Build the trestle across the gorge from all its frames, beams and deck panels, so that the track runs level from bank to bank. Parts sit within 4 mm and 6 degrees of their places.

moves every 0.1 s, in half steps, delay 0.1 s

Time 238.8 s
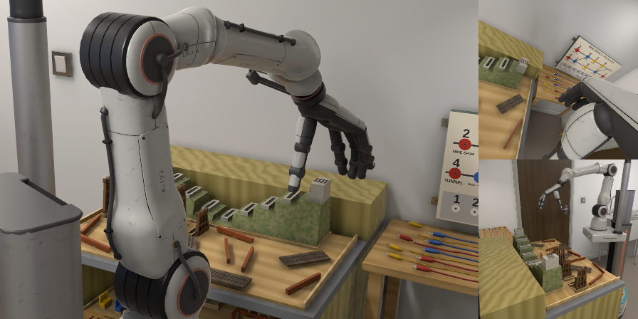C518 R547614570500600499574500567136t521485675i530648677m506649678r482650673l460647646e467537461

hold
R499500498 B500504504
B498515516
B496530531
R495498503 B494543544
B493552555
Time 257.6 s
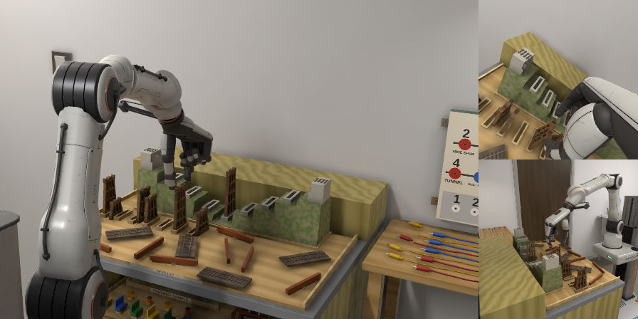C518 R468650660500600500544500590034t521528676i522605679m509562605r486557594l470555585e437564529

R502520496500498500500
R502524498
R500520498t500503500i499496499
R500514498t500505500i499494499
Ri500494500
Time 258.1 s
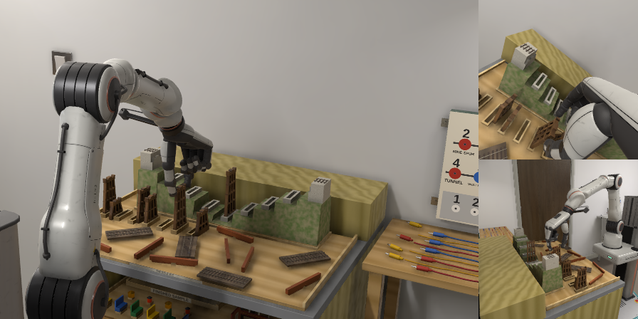C518 R468655660500600499544501590032t521530676i521603678m509562605r486557594l470555585e437565530

Rt500504500
Rt500504500i500495500
Ri500494500
Rt500499500i500499500
Rt501506498i501493498m500500499r500500498l500501499
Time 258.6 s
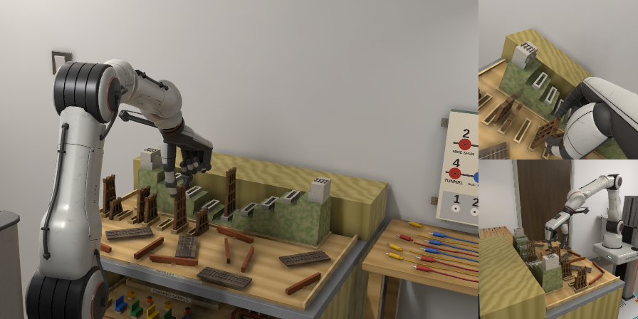C518 R468655660500600499544501590024t521534677i521598679m509562605r486557594l470555585e437565530

Rt501515497i502486496m500500495r500500496l501500496
Rt502520495i502481495r500500496l501501496
R500492498m500500495r500500496l501501496
R500484498t501519496m500500496r500500496l501501496
R502474496m500500496r500500496
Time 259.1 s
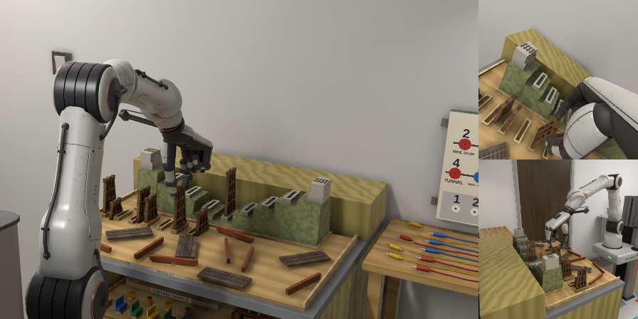C518 R468654660500600499544501590022t522536676i522596678m509562599r486557589l470557580e437565530

R502472496m500500496r500501496l500501497
Rm500500496r500501496l500501497
R500494498m500500496r500501496l500501497
Rm500500496r499501496l500501497
hold
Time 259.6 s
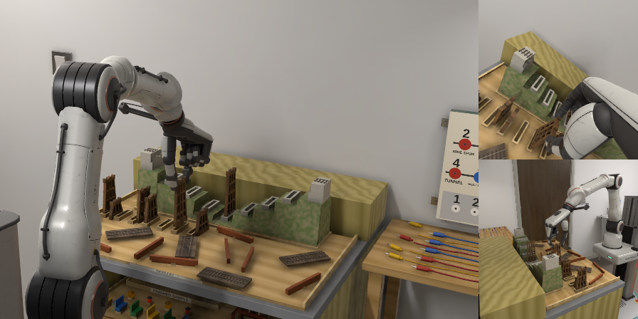C518 R468651660500600499544501590022t521536676i522596678m509562593r486558583l470558575e437564529

R500494498m500501497r499502498l500501498
R502484498
R504472502
R516452512502500500500m500501500r500502499
R527438527504500498500
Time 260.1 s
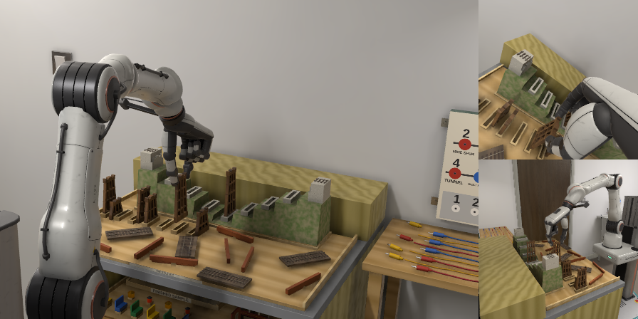C518 R468647661500600500544500590023t521536676i521596678m509563589r486560580l469559572e437564529

R546448549506500497500
R560470563508498497500
R567490568509498495500
R560500559509500495500
R539508540508500497500
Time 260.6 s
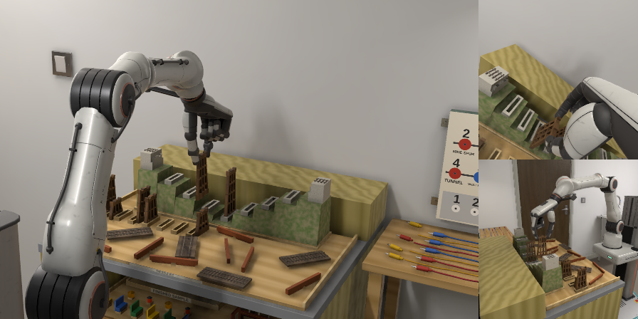C518 R482638677503600505543494590023t521536676i521596678m509564589r486561580l469559572e442569540

R523512521
R509514507506500497500
R502512500
R500508498
R502506498
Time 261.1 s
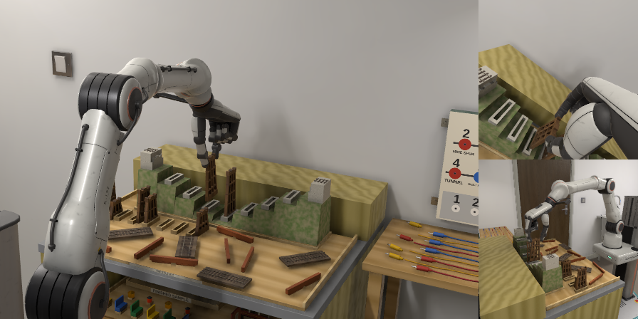C518 R487641682505600508542491590023t521536676i521596678m509564589r486561580l469559572e445572545

R502506496
R500506496
R500504498
hold
R502500498
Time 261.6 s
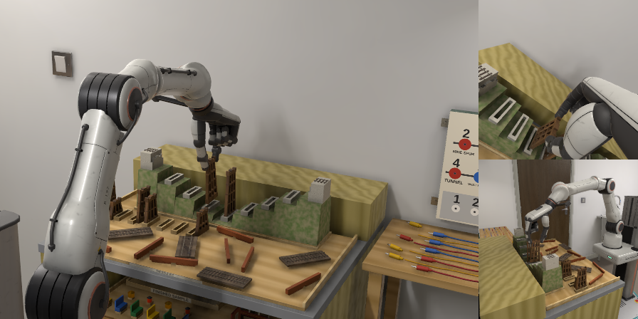C518 R487643682505600509542490590023t521536676i521596678m509564589r486561580l469559572e445572545

hold
R500500496
hold
hold
hold
R502500498500502502500
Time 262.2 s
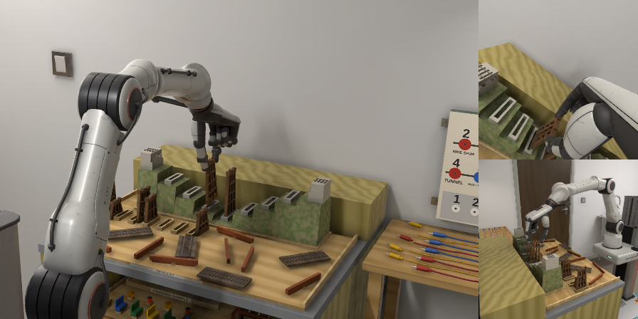C518 R487643681505600509542490590023t521536676i521596678m509564589r486561580l469559572e445572545

R502504498
R500508498
R500508498
R499504494
R499502494498500500500
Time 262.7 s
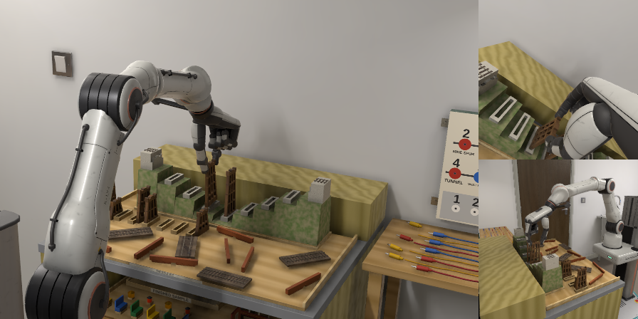C518 R487646682504600508543491590023t521536676i521596678m509564589r486561580l469559572e445572545

R502502500496500502500
R505506509493500505500
R508512513489500505500
R508514513489500505500
R505508507492500503500
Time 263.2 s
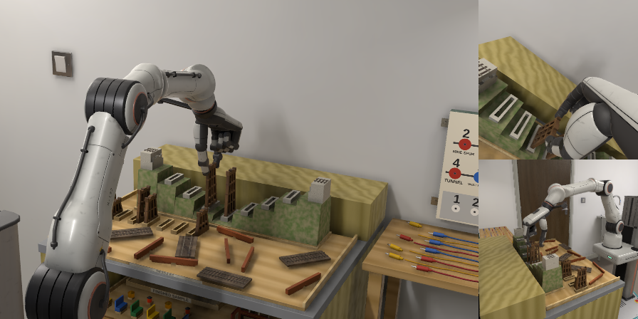C518 R487648683501600501543498590023t521536676i521596678m509564589r486561580l469559572e446575550

hold
hold
Rt501514497i502486497
R500496498t500505499i500495499
Rt500499500i500501500
Rt500499500i500501500
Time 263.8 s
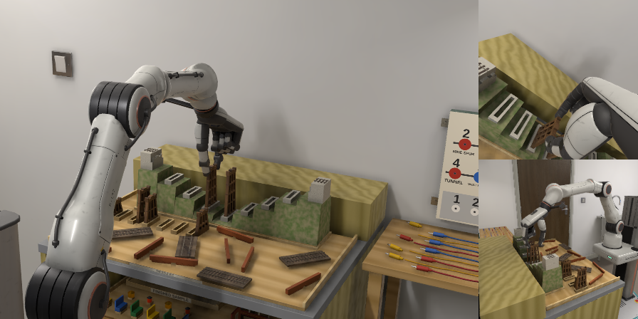C518 R488648684500600499544501590024t521535676i521597678m509564589r486561580l469559572e447578553

Rt500498500i500502500
Rt500498500i500502500
Rt500494500i500505500m500499502r500499502l500499502
Rt500495500m500499508r500500505
Rm500497511r500497508l501497507
R502496496i500501500m500498510r500499504l501498505
R502486496i500501500m500500507r500496506l502497505
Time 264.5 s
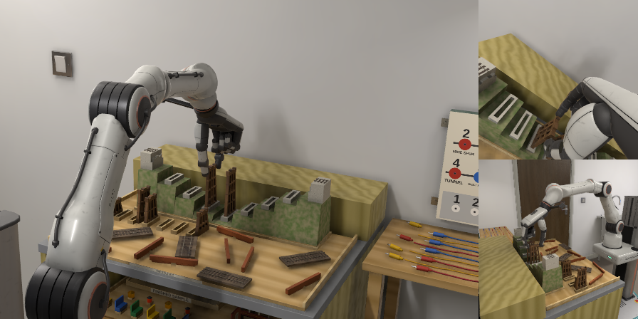C518 R488648684500600499543501590033t521529676i521604678m509562597r486560585l469557575e447578553

R500470498m500500503r500497505l501498504
R492446499m500501503
R476434499r500500503l500500502
R449440498r500501502l500501502
R425460499r500501502
